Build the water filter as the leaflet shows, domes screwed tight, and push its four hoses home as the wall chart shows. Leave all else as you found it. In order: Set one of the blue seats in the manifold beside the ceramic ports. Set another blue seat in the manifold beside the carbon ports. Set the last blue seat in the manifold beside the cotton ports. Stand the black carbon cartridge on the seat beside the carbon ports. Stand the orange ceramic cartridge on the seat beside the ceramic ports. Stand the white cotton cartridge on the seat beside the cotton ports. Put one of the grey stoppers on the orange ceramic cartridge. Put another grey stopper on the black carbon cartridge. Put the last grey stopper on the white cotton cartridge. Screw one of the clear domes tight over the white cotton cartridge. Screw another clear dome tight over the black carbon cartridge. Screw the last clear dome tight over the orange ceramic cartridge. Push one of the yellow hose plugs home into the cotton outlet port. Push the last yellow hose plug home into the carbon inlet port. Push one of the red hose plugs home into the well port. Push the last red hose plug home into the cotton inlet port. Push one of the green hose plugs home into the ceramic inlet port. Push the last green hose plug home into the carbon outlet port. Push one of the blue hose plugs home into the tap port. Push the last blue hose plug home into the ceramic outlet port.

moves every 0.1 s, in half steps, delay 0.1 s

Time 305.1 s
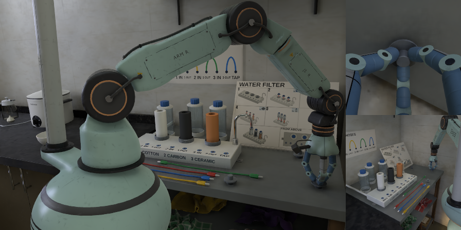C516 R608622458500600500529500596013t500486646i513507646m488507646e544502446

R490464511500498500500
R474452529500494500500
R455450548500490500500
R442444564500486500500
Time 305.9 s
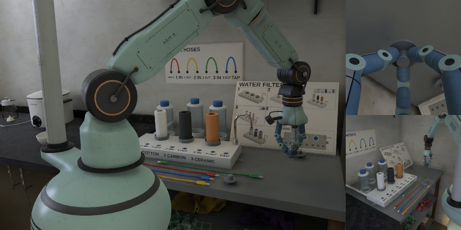C516 R590601478501600500513500599013t500485646i512507646m488507646e530483454

R430442577502476502500
R430442577502476500500
R430444577500476500500
R430448579500474502500
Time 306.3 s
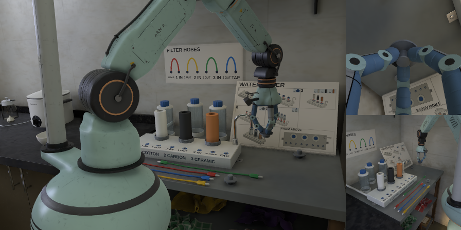C516 R573587497501600500493500600012t500486646i512507646m488507646e514471461

R430450579500474502500
R428452581500476502500
R426454582502478502500
R428460583502478502500
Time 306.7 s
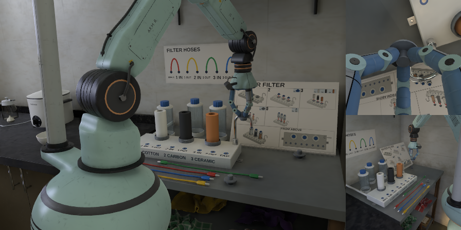C516 R557576514501600500474500597012t500486646i512507646m488507646e503466465

R426466582500480502500
R426480582500482500500
R428494579502484500500
R447514559502488502500
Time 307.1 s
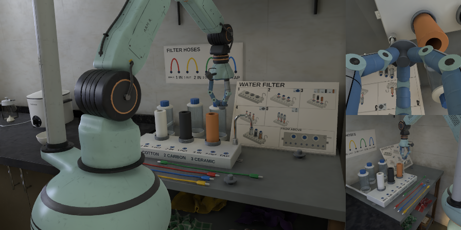C516 R541572532501600500461501592012t500486646i512507646m488507646e496465472

R466528540502492502500
R483524520
hold
R500500498500500500500
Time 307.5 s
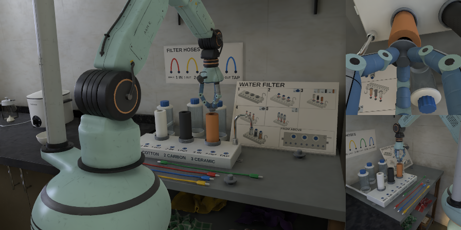C516 R536576537500600500458500591012t500486646i512507646m488507646e495468475

hold
R500502500
R500506502
R500512502
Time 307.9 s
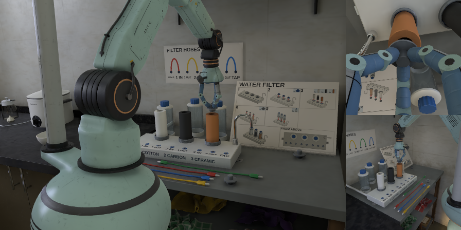C516 R536576537500600500458500591012t500486646i512507646m488507646e495468476

R500516500498500498500
R500520500
R500522502
R500520500
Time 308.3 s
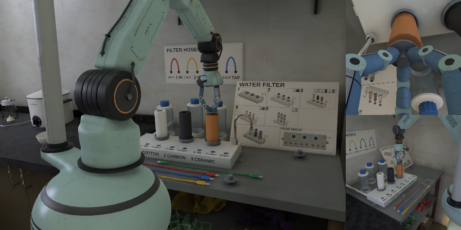C516 R536580537501600499458501591012t500486646i512507646m488507646e496470477

R500512500
R500506500
R500502500
hold
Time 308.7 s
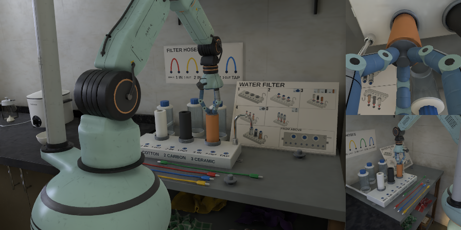C516 R536582537501600499458501591012t500486646i512507646m488507646e496470478

Rt500510495i489492493m511493493
Rt500503498i496497498m504497498
Rt500499500i501501500m499501500
Rt500497500i503502500m497502500
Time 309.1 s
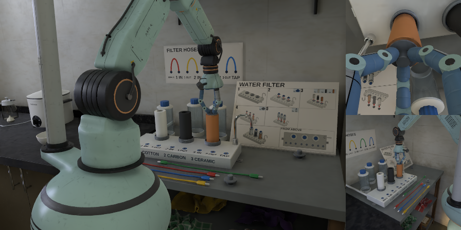C516 R536582537501600499458501591014t500484646i513507646m487507646e496470478

Rt500495500i504503500m496502500
Rt500493500i506503500m494503500
R500500500t500493500i506503500m494503500
Rt500494501i506503501m494503501
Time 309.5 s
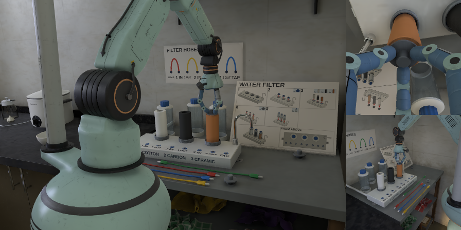C516 R536582537501600499458501591023t500479646i517510646m483510646e496470478

Rt500499500
Rt500501500i502501501m499501500
R500496500t500502500m501500500
R502474500
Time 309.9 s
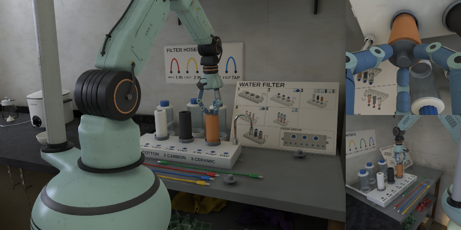C516 R536582537501600499458501591031t500477646i520512646m479512647e496470478

R508450497500502500500i499500500
R530438490500504500500m501499500
R555442482500506500500i498499500
R580462475500510500500i499499500
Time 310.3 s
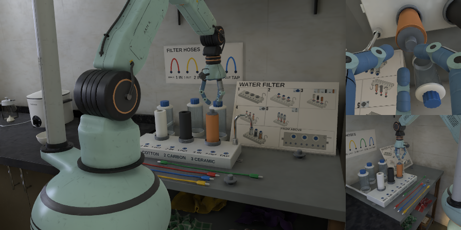C516 R543570535501600500460501592029t500478647i520512647m481511647e497467473

R599482470502512498500
R608504467502514498500
R608520467500516498500
R604534468501516496500
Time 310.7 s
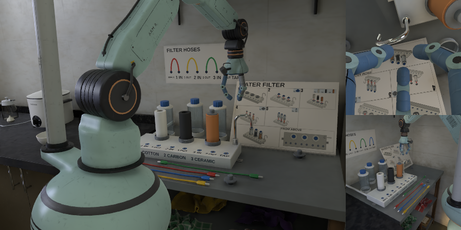C516 R565569529501600500470500595028t500478647i519511647m481511647e507473472

R604542468503516496500
R599548470503516496500
R597554470503516496500
R593560471503516496500
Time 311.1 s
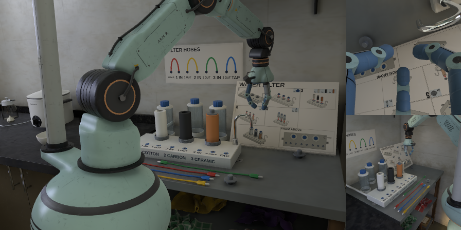C516 R587579522503600502482499598028t500478647i519511647m481511647e520485472

R589566474503516496500
R584572476503516496500
R580578477503514496500
R572584480503512496500
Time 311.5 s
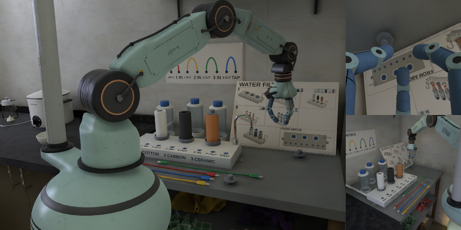C516 R605594517504600503493498600028t500478647i519511647m481511647e533503472

R561588484503512496500
R544576490
R527558496500504498500
R512532498500504498500
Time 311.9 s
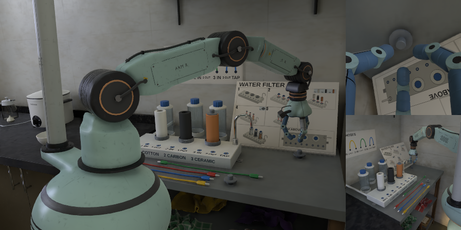C516 R615610514505600503499497600028t500478647i519511647m481511647e539522471

hold
hold
hold
R504522503
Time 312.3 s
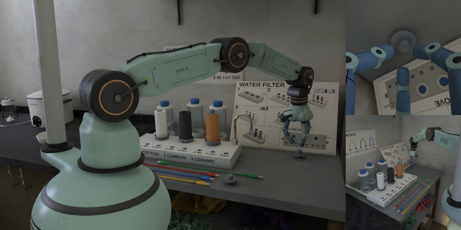C516 R616612514506600503500497600028t500478647i519511647m481511647e540523471

R507542505
R507550505
R506542503
R502526500
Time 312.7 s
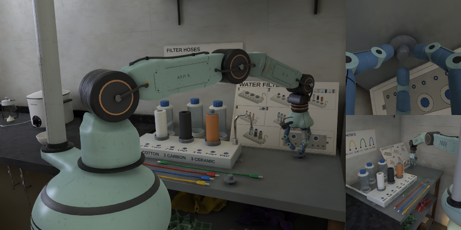C516 R617621515506600503500497600028t500478647i519511647m481511647e541534472

hold
hold
Rt500505500i496498500m504498500
hold
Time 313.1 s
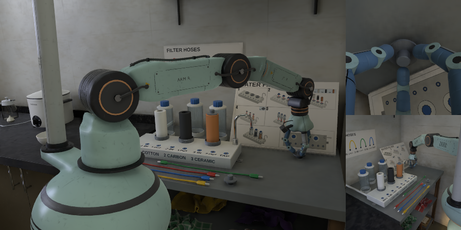C516 R617622515506600503500497600027t500479647i519511647m481510647e541534472

Rt500505500i496498500m504498500
Rt500505500i495497500m504498500
Rt500505500m504498500
Rt500505500i495497500m504497500
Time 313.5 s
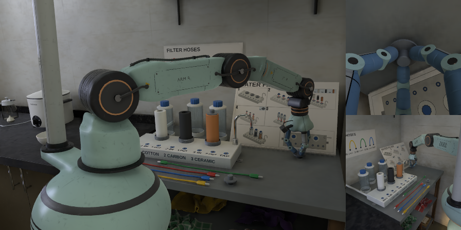C516 R617622515506600503500497600016t500485647i514508647m486508647e541534472

Rt500502499i496498498m503498498
Rt500507496i490494494m509494494
Rt500512493i485491490m515491490
Rt500513493i484491490m516491490
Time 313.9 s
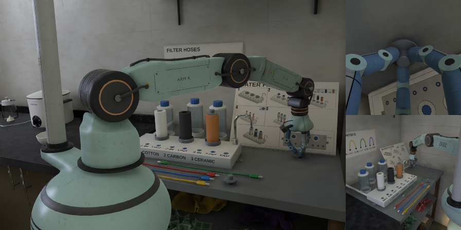C516 R617622515506600503500497600013t500486646i512507646m487507646e541534472

R500496502
R499478508500498500500m516492491
R496456516
R479438531500494500500
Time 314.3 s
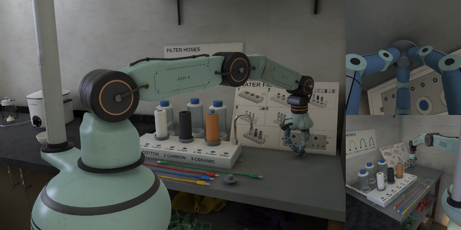C516 R617617517506600503499497600012t500486646i512507646m487507646e540532473

R459428547500490500500
R440422554500488500500
R428426550500486500500
R421430545500484502500
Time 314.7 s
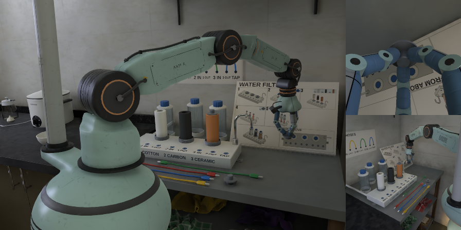C516 R605601527507600504490497599012t500486646i512507646m487507646e533512477

R415434544500484502500
R411440542500484502500
R405442541500482502500
R404444539500482502500
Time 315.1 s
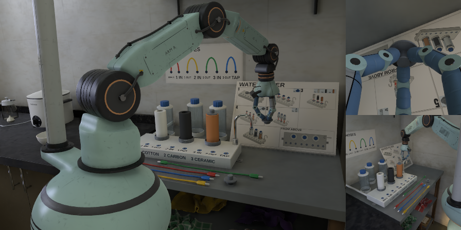C516 R586588536506600505478496597012t500486646i512507646m487507646e521494480

R402448536500482502500
R400454534500480502500
R398456534500480502500
R396460532500482502500
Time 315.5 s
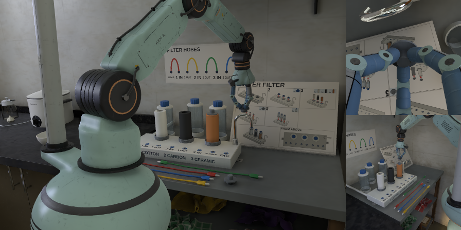C516 R564577543505600506464496593012t500486646i512507646m487507646e508480480

R394464531500482502500
R393468529498482500500
R391472525498484500500
R390480521500484502500
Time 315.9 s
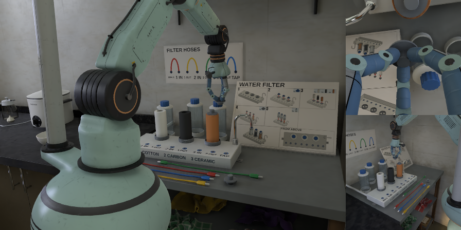C516 R540570549505600506452497588012t500486646i512507646m487507646e495471479

R387490516500484502500
R387506510500486502500
R396520503500488502500
R422530495500492502500
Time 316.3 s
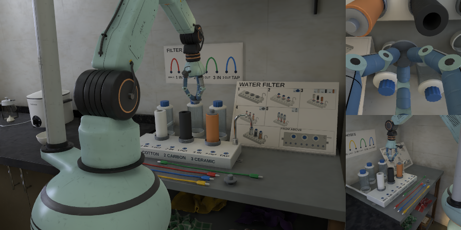C516 R516571551504600506443497582012t500486646i512507646m487508646e485465478

R449532491500494502500m515491491
R473522492
hold
hold
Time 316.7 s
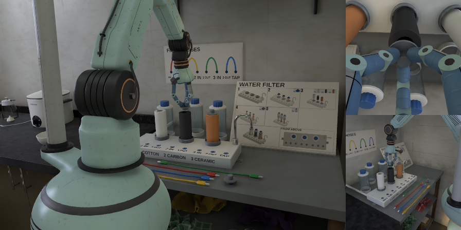C516 R509576550503600506441497581012t500486646i512507646m487507646e483465478

hold
R500506502498500502500
R500512502493500503500
R500516502493500503500
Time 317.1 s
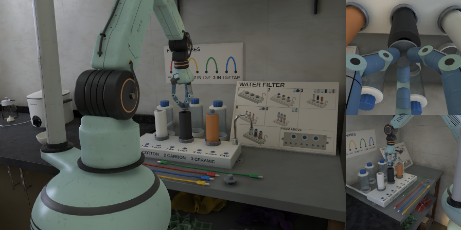C516 R509577550502600505441497581012t500486646i512507646m487507646e483465479

R500520502
R500522500
R500520500
R500512500
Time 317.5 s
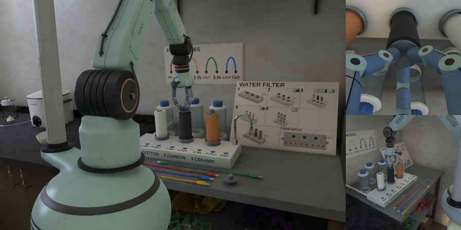C516 R509581550501600503441499581012t500486646i512507646m487507646e484468482

hold
hold
Rt500506497i492496496m508495496
Rt500500499i499500500m501500500
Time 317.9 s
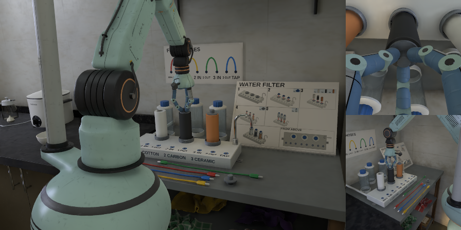C516 R509582550501600503441499581012t500486646i512507646m487507646e484468482

Rt500498500i502501500m498501500
Rt500496500i504502500m497502500
Rt500494500i506503500m495503500
Rt500494500i505503500m495503500
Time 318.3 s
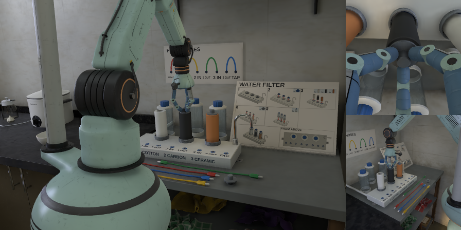C516 R509582550501600503441499581020t500482646i516509646m484509646e484468482

Rm497502500
hold
hold
hold
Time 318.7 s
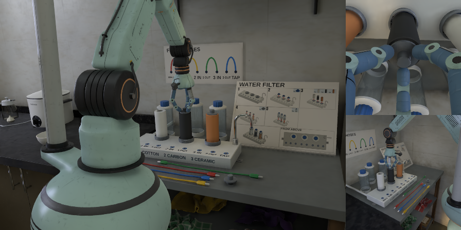C516 R509582550501600503441499581028t500478646i519511646m481511646e484468482

R500488500
R502466498
R508454485500504500500
R517456464500506500500
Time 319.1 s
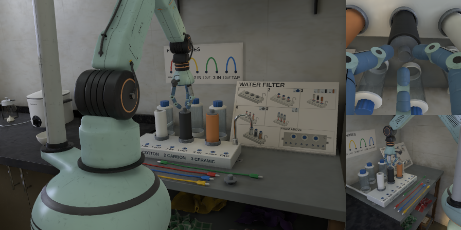C516 R510576549501600503442498582028t500478646i519511646m481511646e483466479

R527472441498510500500
R538494421498514502500
R542516407498518502500
R542528403500520500500
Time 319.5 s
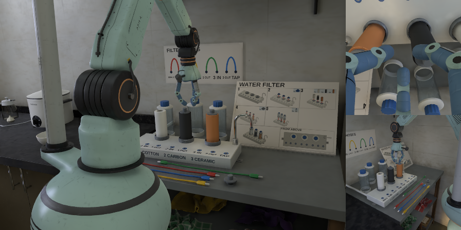C516 R517574533501600502450499587028t500478646i519511646m481511646e485460469

R542538405500522500500
R539542409498524500500
R537546410498524500500
R537550410498524502500
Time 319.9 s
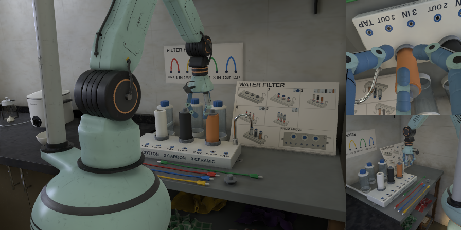C516 R525581515501600502464498593028t500478646i519511646m481511646e488458464

R537554410498524502500
R537556412498524500500
R535556412498522500500
R533558414498522500500
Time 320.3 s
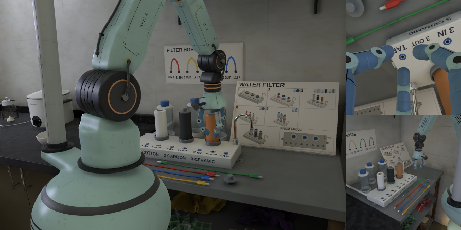C516 R533593496500600501481499598028t500478646i519511646m481511646e496459461

R532560416498520498500
R530562419498518498500
R524556431498514500500
R518544448498510500500
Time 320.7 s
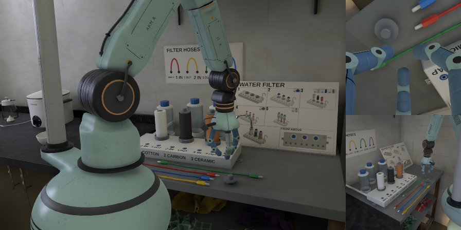C516 R540607478500600501496499600028t500478646i519511646m481511646e507464458

R511530467
R504512486
hold
R500500500
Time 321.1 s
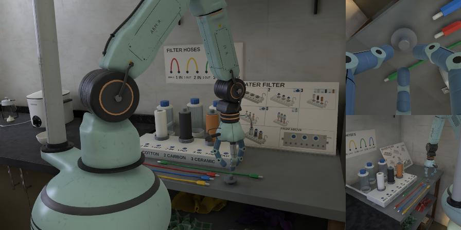C516 R542612472500600500499500600028t500478646i519511646m481511646e513468457

hold
R500512502
R498530502
R498542502
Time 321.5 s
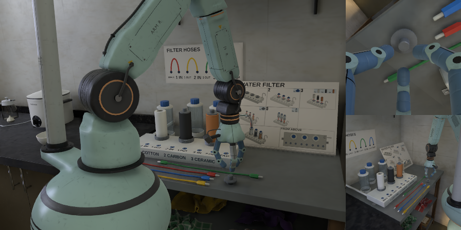C516 R541615472500600500499500600028t500478646i519511646m481511646e515470459

R500544502
R500534500
R500516500
hold
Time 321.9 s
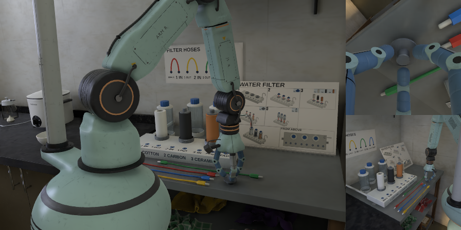C516 R541622473500600500499500600028t500478646i519511646m481511646e519476461

hold
Rt500504500i496498500m504498500
hold
Rt500504500
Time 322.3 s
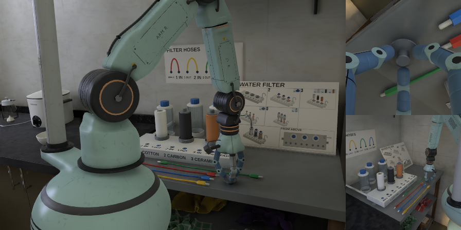C516 R541622473500600500499500600023t500481646i517510646m483510646e519476462

Rt500504500i496498500m504498500
Rt500504500i496498500m504498500
Rt500504500i496498500m504498500
Rt500499500i500499500m502499500
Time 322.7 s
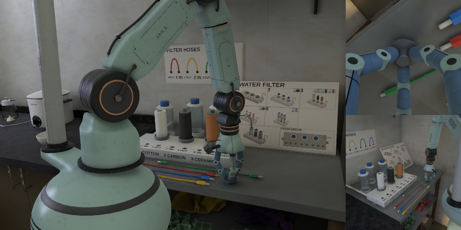C516 R541622473500600500499500600016t500485647i514508647m486508647e519476461

Rt500504498i494496497m506496497
Rt500509495i488493493m511493493
Rt500513494i484491490m515491490
R500496502
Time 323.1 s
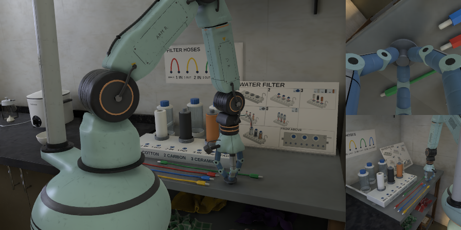C516 R541622473500600500499500600013t500485646i512507646m488507646e519476462

R495478507496498501500m514492492
R490456517493496505500
R476438539486492510500
R465430560478486515500
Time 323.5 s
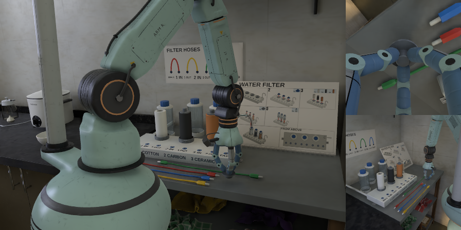C516 R539613477497600495496505600012t500486646i512507646m488507646e512470462

R455428574473482516500
R450432584473480518500
R447436587477478521500
R447442587481476521500
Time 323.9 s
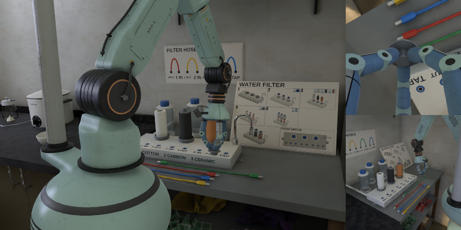C516 R528598493487596475480522595012t500486646i512507646m488507646e502468471

R445444589485474522500
R443446591489474521500
R443450589496476516500
R441452588502476512500
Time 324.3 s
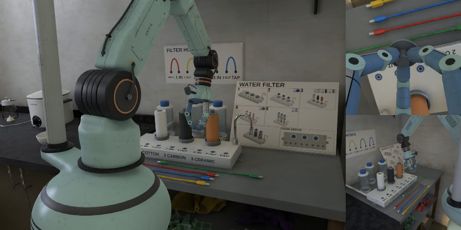C516 R516586512481591464459526588012t500486646i512507646m488507646e495470479

R439452590509474509500
R438456592515474506500
R438458592520476501500
R438462592525476497500
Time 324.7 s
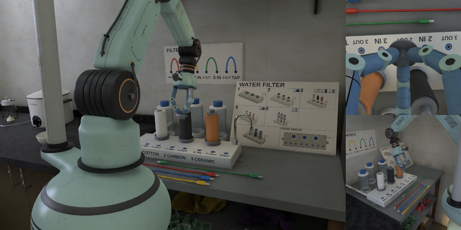C516 R505577529483593468444518581012t500486646i512507646m488507646e488470483

R436468592529476494500
R438476592529478492500
R438486594530480490500
R441502587528484488500
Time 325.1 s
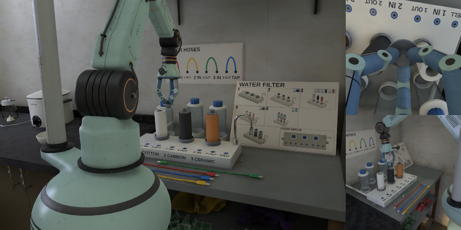C516 R490571552494599487430505571012t500486646i512507646m488507646e477469485

R452520568524488489500
R469530544517492492500
R487522520
R497508506504498499500
